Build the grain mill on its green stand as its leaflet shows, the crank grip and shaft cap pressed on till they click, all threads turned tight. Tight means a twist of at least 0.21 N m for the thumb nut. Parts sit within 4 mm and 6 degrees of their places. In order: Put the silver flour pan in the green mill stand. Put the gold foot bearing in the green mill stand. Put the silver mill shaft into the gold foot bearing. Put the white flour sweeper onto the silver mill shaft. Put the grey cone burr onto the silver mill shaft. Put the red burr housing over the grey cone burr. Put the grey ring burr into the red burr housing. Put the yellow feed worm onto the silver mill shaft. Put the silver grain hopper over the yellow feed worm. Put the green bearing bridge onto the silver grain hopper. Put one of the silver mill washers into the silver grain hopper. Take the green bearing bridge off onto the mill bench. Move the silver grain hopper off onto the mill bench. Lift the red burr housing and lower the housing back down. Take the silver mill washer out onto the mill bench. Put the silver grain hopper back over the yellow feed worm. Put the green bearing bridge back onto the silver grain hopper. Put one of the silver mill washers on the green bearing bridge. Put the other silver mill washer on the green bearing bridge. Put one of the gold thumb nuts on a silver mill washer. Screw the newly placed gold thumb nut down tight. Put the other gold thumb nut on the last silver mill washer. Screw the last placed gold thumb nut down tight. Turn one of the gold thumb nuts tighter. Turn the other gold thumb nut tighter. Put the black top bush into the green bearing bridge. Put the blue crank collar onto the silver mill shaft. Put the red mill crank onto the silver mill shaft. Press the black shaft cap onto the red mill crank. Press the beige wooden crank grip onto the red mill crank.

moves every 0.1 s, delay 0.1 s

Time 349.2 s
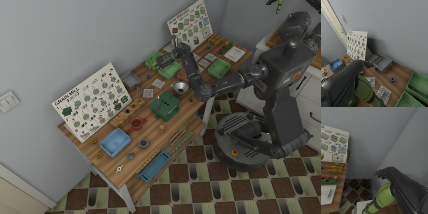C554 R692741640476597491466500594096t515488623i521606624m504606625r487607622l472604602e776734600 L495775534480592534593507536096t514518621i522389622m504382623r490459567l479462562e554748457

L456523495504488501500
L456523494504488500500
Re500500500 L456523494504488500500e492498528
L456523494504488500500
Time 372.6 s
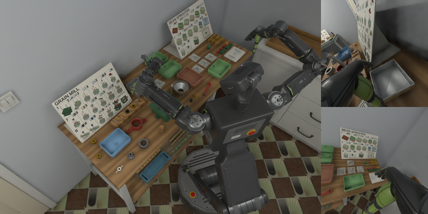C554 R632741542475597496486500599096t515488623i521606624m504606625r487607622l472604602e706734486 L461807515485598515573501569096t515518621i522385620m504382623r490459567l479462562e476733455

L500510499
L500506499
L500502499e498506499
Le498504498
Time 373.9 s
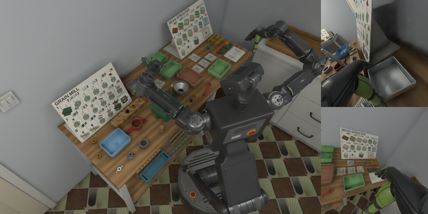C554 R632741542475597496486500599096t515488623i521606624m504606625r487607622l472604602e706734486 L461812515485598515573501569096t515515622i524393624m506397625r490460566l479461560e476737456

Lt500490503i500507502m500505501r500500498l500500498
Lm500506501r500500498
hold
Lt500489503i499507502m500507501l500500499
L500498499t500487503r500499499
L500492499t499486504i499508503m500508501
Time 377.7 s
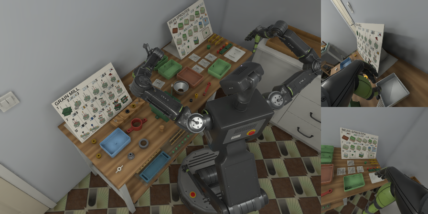C554 R632741542475597496486500599096t515488623i521606624m504606625r487607622l472604602e706734486 L462781512487597519583500555020t515475625i523433626m506447626r490460566l478461559e473722444

Lt500494500i500506500
Lt500494500i500506500
Lt499494500i500506500
Lm500499500
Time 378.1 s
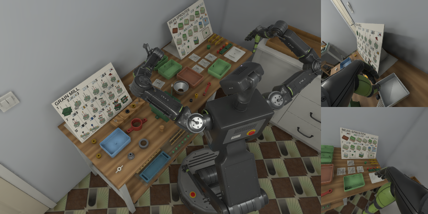C554 R632741542475597496486500599096t515488623i521606624m504606625r487607622l472604602e706734486 L462781512487597519583500555006t516467625i524442626m506449626r490460566l478461559e473722444

Lt497518499i497492500m499492500
Lt496528500i497491501m499492500
Lt494535500i497483503m499490502
Lt496524499i499483502m499483505
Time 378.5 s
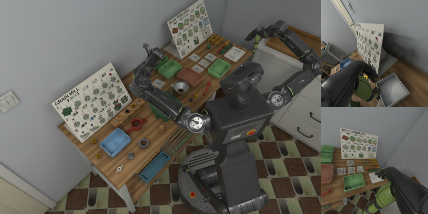C554 R632741542475597496486500599096t515488623i521606624m504606625r487607622l472604602e706734486 L462781512487597519583500555032t512486625i521435627m505442626r490460566l478461559e473722444

Lt497520497i500483501m500483505
Lt498517495i501483499m500483503
Li501483498m500483501
Lt499506498i501483497m500484500
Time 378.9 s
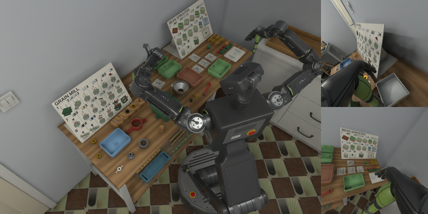C554 R632741542475597496486500599096t515488623i521606624m504606625r487607622l472604602e706734486 L462781512487597519583500555081t507513622i521413628m505421631r490460566l478461559e473722444

Li501483496m500485499
Li501483495m500486498
Li501486494m500486497
Lm500487497
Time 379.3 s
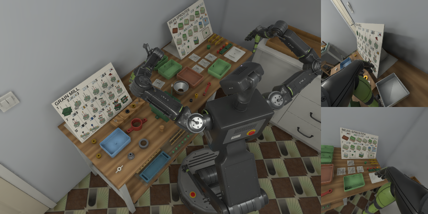C554 R632741542475597496486500599096t515488623i521606624m504606625r487607622l472604602e706734486 L462781512487597519583500555096t507517620i522390623m504401630r490460566l478461559e473722444

Li500496498m500487496
L501505498i500499500m500488495
L503514497500499499500m500491496
L504523497499497497500
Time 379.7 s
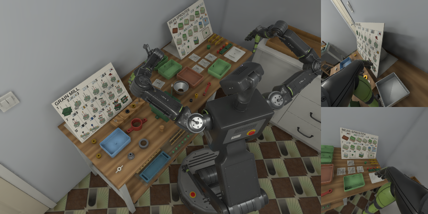C554 R632741542475597496486500599096t515488623i521606624m504606625r487607622l472604602e706734486 L462783512488597519583500555096t507517620i523384620m504385625r490460566l478461559e473722444

L506530497499496497500
L506530497499496497500
L505525497499497497500
L503515498
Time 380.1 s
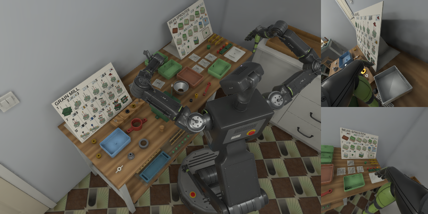C554 R632741542475597496486500599096t515488623i521606624m504606625r487607622l472604602e706734486 L465795511491598516580497560096t507517620i522385620m504382623r490460566l478461559e472728447

L502506499500499499500
L501500499
hold
hold
L499504499e502499503
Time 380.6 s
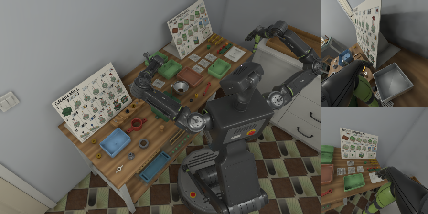C554 R632741542475597496486500599096t515488623i521606624m504606625r487607622l472604602e706734486 L465798511492598516579496561096t507517620i522385620m504382623r490460566l478461559e472730448

L498512498
L499517498
L499518498499500500500
L500516499
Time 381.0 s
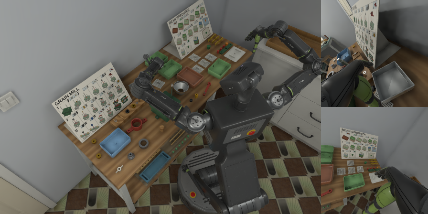C554 R632741542475597496486500599096t515488623i521606624m504606625r487607622l472604602e706734486 L465802510492598516579497561096t507517620i522385620m504382623r490460566l478461559e472731448

L500514499
L501511499
L501510498
L500506499
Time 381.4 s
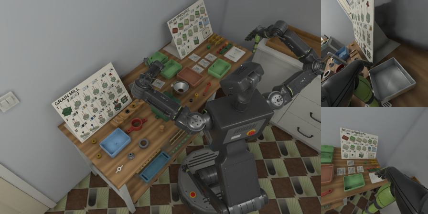C554 R632741542475597496486500599096t515488623i521606624m504606625r487607622l472604602e706734486 L465810510492599515579497561096t507517620i522385620m504382623r490460566l478461559e472734450

hold
hold
Lt504497501i500502501m501505501
L501499498t508491504i501514505m502517502
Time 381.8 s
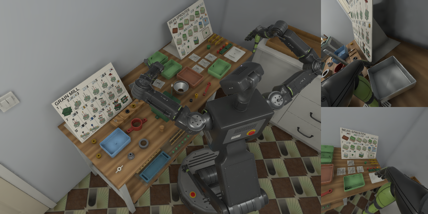C554 R632741542475597496486500599096t515488623i521606624m504606625r487607622l472604602e706734486 L465812510492599515579497561096t507517620i522385620m504382623r490460566l478461559e472735450

Lt508495503
Li501508503
Lt502496501i500506502m500501500
Lt499479505i500512503m500506501r500500498l501500499
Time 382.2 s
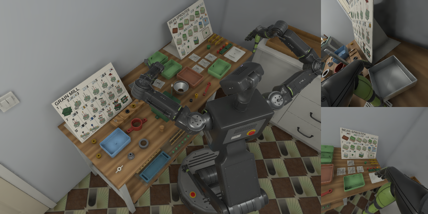C554 R632741542475597496486500599096t515488623i521606624m504606625r487607622l472604602e706734486 L465811510492599515579497561096t515515622i524394624m506397625r490460566l478461559e472735450

Lt499462505i499520504m500515501r500500497l501500497
Lt500451502i499526504m500522500r500500497
Lt501453502r500500497l501500497
L500500499r500500497
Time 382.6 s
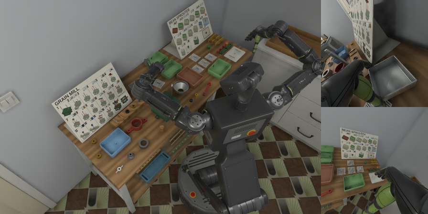C554 R632741542475597496486500599096t515488623i521606624m504606625r487607622l472604602e706734486 L466811510492599515579497561096t513509624i524396624m507397625r490460563l479461557e472735450

L500496499m499523500r500500497l500500498
L500492499r500500497l500500498
L500487499
L500485499m500523500r500499497l500499498
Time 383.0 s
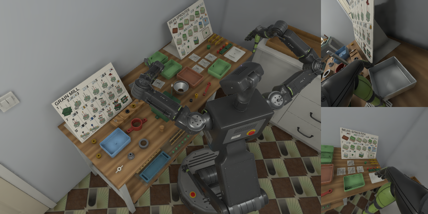C554 R632741542475597496486500599096t515488623i521606624m504606625r487607622l472604602e706734486 L466810510492599515579497561096t513509624i524396624m506397625r490460560l479461554e472734450

L500485499e501491498
L500488499
Lr499499499l500499499
L500497499
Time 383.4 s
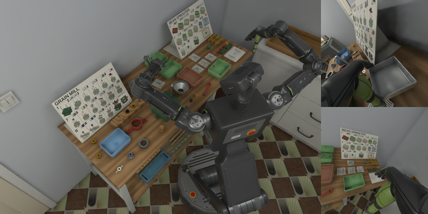C554 R632741542475597496486500599096t515488623i521606624m504606625r487607622l472604602e706734486 L466805510492599515579497561096t513509624i525396624m506397625r491459557l479460552e472731449

hold
Lt503455502i497526504r500498499l500499499
L500496499
L500486499
L500474499
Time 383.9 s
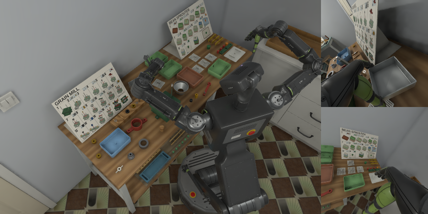C554 R632741542475597496486500599096t515488623i521606624m504606625r487607622l472604602e706734486 L466803510492599515579497561096t513509624i524396624m506397625r490457556l478458551e472731449

L500462499
L500455499e503480493
L500454498501502501500e503479491
L500456497501505501500e502481489
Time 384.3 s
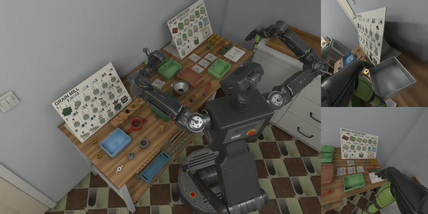C554 R632741542475597496486500599096t515488623i521606624m504606625r487607622l472604602e706734486 L465787510492598515579497561096t513509624i524396624m506397625r490457556l478458551e473725446

L499461494501509501500
L497465493502512502500
L497468492502514502500
L497470492502516502500
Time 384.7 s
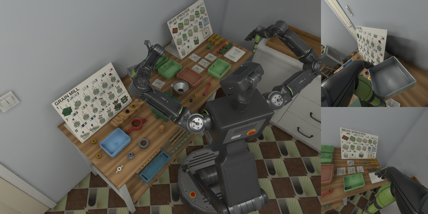C554 R632741542475597496486500599096t515488623i521606624m504606625r487607622l472604602e706734486 L465772509492598518586497550096t513509624i524396624m506397625r490457556l478458551e472718439

L497471491503517502500
L497471491503516502500
L497471492502516502500e495495476
L498473492502515502500e496496478
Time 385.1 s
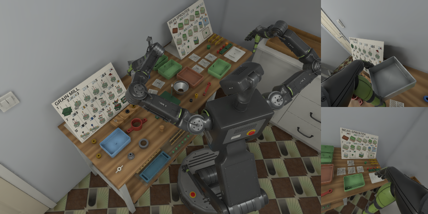C554 R632741542475597496486500599096t515488623i521606624m504606625r487607622l472604602e706734486 L464759506495597523596499528096t513509624i524396624m506397625r490457556l478458551e469716428

L498477493502513501500e496499481
L498482495502510501500
L499489497501505501500
L500495498501502500500
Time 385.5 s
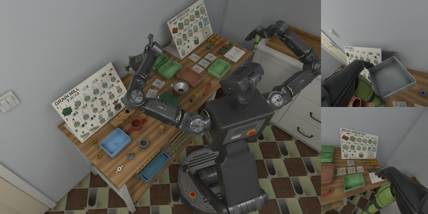C554 R632741542475597496486500599096t515488623i521606624m504606625r487607622l472604602e706734486 L463750503498596526600500508096t513509624i524396624m506397625r490457556l478458551e467715420

hold
hold
hold
B499496504
B498489510
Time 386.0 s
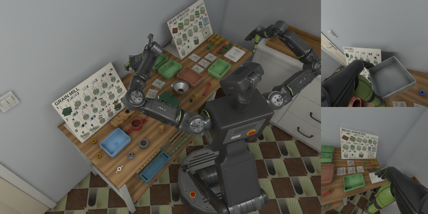C554 R632741542475597496486500599096t515488623i521606624m504606625r487607622l472604602e706734486 L463749503498596527600500506096t513509624i524396624m506397625r490457556l478458551e467716419

B497481518
B497473525
B496465532
B495458539
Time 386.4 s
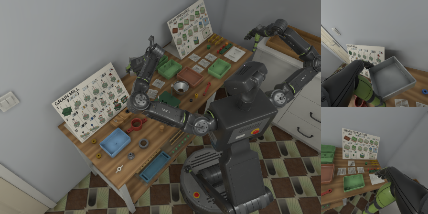C554 R633741545475597495481500598096t515488623i521606624m504606625r487607622l472604602e710734493 L465749497497596527599500512096t513509624i524396624m506397625r490457556l478458551e474715414

B494453545
B494447550
B493442554
B493439557
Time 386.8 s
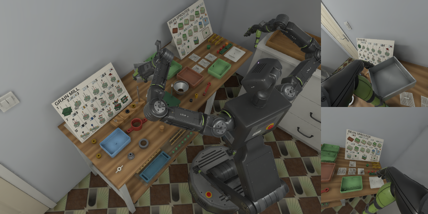C554 R635741554476597492468500595096t515488623i521606624m504606625r487607622l472604602e718734512 L476749484494596526597500525096t513509624i524396624m506397625r490457556l478458551e495715403

B493436560
B493434562
B493433563
B493433563
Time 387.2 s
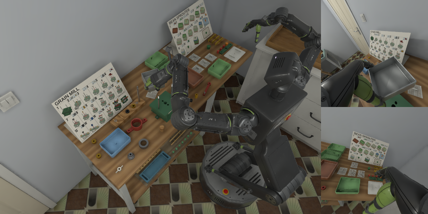C554 R637741566478597487452500587096t515488623i521606624m504606625r487607622l472604602e725734540 L492749469489596525591500542096t513509624i524396624m506397625r490457556l478458551e526716392

B493435561
B494436560
B494439557
B494443553
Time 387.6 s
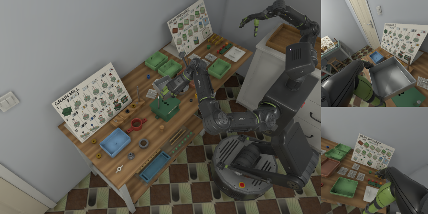C554 R636741579480597483436500577096t515488623i521606624m504606625r487607622l472604602e728734570 L512749456484596522581500558096t513509624i524396624m506397625r490457556l478458551e560716387

B494448549
B494454543
Lt503456502i498526504m500524500 B495460537
B496467532
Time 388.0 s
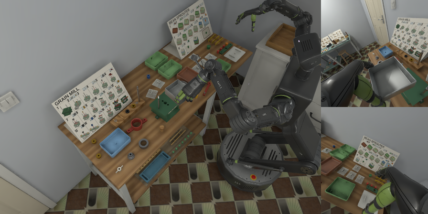C554 R634741588483597481426500567096t515488623i521606624m504606625r487607622l472604602e726734593 L528748450481596520573500568096t513509624i524396624m506397625r490457556l478458551e587716388

B496474525
B497482517
B498489510
L500499498500500500500
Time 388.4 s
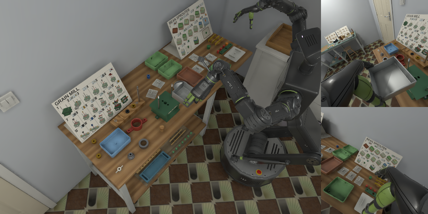C554 R631741594485597479420500560096t515488623i521606624m504606625r487607622l472604602e723734606 L539749447480596518566500575096t513510624i524396625m506397625r490457556l478458551e601716390

hold
hold
hold
hold
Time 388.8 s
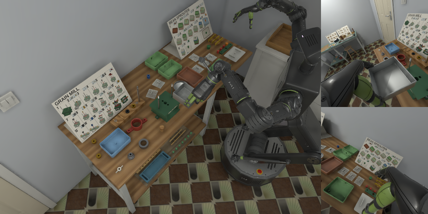C554 R631741594485597479420500560096t515488623i521606624m504606625r487607622l472604602e723734607 L539749446480596517566500575096t513510624i524396625m506397625r490457556l478458551e602716390

L502511500
L501526499
L500539498
L500547499e495515497
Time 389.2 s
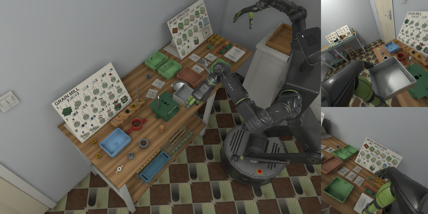C554 R631741594485597479420500560096t515488623i521606624m504606625r487607622l472604602e723734607 L539754446480596517566500575096t513510624i524396625m506397626r490457556l478458551e601718389

L500551499e495515497
L500550499e494516499
L500552499e492522500
L500552499e491526501
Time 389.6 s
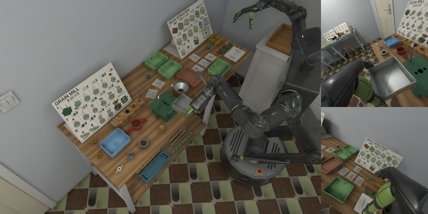C554 R631741594485597479420500560096t515488623i521606624m504606625r487607622l472604602e723734607 L539776446480596517566500575096t513510624i524396625m506397626r490457556l478458551e599725388

L500549499e492522502
L501547500e492521504
L501540500e493521504
L501531499
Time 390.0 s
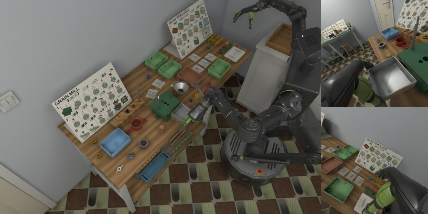C554 R631741594485597479420500560096t515488623i521606624m504606625r487607622l472604602e723734607 L539799446480596517566500575096t513510624i524396625m506397626r490457556l478458551e595735389

L501516499
hold
Lt501457502i497525503m501524500
hold
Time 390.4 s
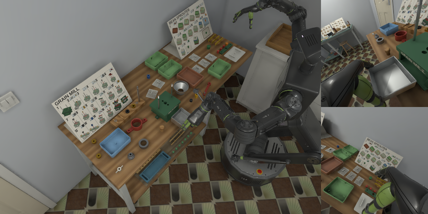C554 R631741594485597479420500560096t515488623i521606624m504606625r487607622l472604602e723734607 L539808446480596517566500575096t513510624i524396625m506397626r490457556l478458551e594739389

hold
hold
L498500502
L495500504499500500500
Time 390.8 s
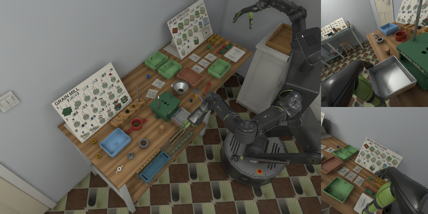C554 R631741594485597479420500560096t515488623i521606624m504606625r487607622l472604602e723734607 L539808446480596517566500575096t513510624i523397624m507398626r490457556l478458551e594739389

L494500506498500499500
L494500507
L494500506
L494500504
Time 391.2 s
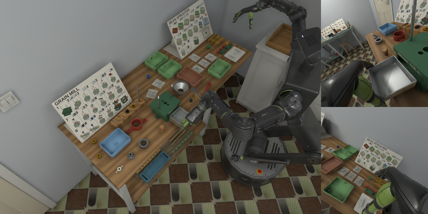C554 R631741594485597479420500560096t515488623i521606624m504606625r487607622l472604602e723734607 L536809449481597516566501575096t513510624i523397624m507398626r490457556l478458551e591739393

L496501504
L496501504
L495500505
L495499505
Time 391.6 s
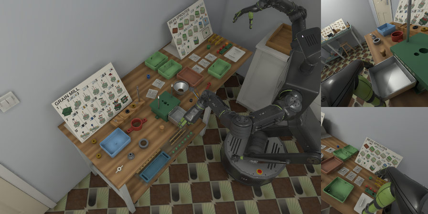C554 R631741594485597479420500560096t515488623i521606624m504606625r487607622l472604602e723734607 L534810450481597516566501575096t513510624i523397624m507398626r490457556l478458551e590739396

L495497505t504456503i500523504
L496497504
hold
L501499499
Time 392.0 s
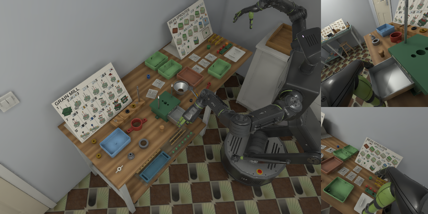C554 R631741594485597479420500560096t515488623i521606624m504606625r487607622l472604602e723734607 L532810452481597516566501575096t512510623i524397625m507398626r490457556l478458551e589739398

hold
hold
L501498498
L501498498
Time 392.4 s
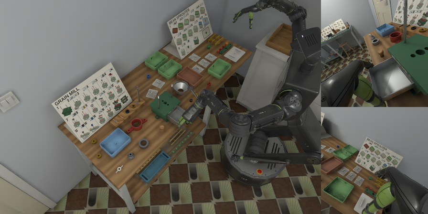C554 R631741594485597479420500560096t515488623i521606624m504606625r487607622l472604602e723734607 L532810452481597516566501575096t512510623i524397625m507398626r490457556l478458551e589739398

Lt504456503m499524500
hold
hold
L496498505
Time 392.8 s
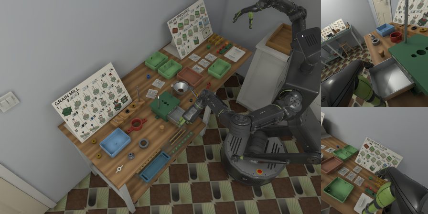C554 R631741594485597479420500560096t515488623i521606624m504606625r487607622l472604602e723734607 L532810452481597516566501575096t513510624i524396625m507398626r490457556l478458551e589739397

L489498510
L485498514e492496520
L484499515
L484498515
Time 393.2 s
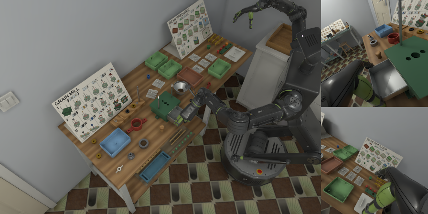C554 R631741594485597479420500560096t515488623i521606624m504606625r487607622l472604602e723734607 L528810455481597516566501575096t514510624i524396625m506398626r490457556l478458551e587739402

L486499513
L490498510
L494498507
L497499502
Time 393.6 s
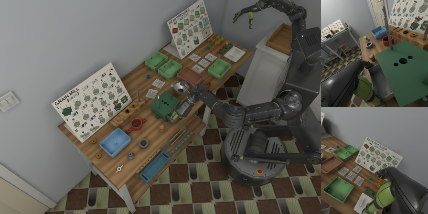C554 R631741594485597479420500560096t515488623i521606624m504606625r487607622l472604602e723734607 L522810461481597515566501575096t514510624i524396625m506398626r490457556l478458551e585739410

Lt501456503
hold
hold
hold
L501498500
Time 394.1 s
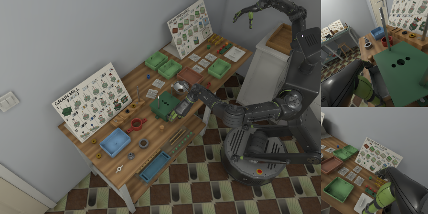C554 R631741594485597479420500560096t515488623i521606624m504606625r487607622l472604602e723734607 L521810462481597516566501575096t513510623i524396625m506398626r490457556l478458551e584739411

L501498501
L500499501
L500499500
hold
hold
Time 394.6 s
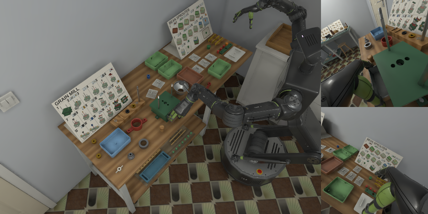C554 R631741594485597479420500560096t515488623i521606624m504606625r487607622l472604602e723734607 L520810463481597516566501575096t513510623i524396625m506398626r490457556l478458551e584739411

Lt495507497i501489495m500487498
Lt495515493m501483496
Lt496517492i502489495m501483495
Lt498511495i501491496m500488497
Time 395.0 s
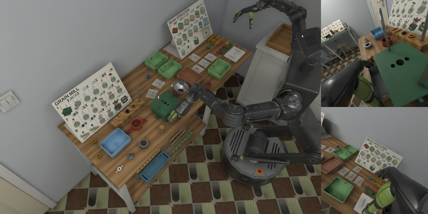C554 R631741594485597479420500560096t515488623i521606624m504606625r487607622l472604602e723734607 L520810463481597516566501575096t509519620i524387621m507385623r490457556l478458551e584739411

Lt500498501i499499500m498498500
Lt501492504i497502502m498504502
Lt501494503m498505502
Lm499503501
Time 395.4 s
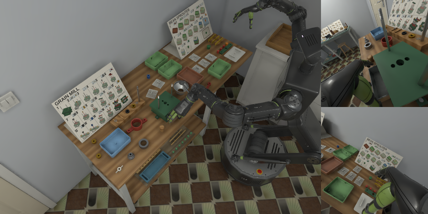C554 R631741594485597479420500560096t515488623i521606624m504606625r487607622l472604602e723734607 L520810463481597516566501575096t508521619i524384620m505380623r490457556l478458551e584739411

Lt501498501
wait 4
L500500499
hold
hold
